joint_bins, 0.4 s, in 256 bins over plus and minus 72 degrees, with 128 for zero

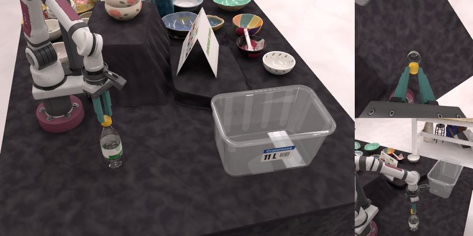R joints -32 8 111 -20 71 151, 280 177 229, 0 0 -100, 67 -74 0, 22. Camera 1092 224 966, -70 15 -69, 22 98 -1

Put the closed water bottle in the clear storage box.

128 127 127 127 131 127 132
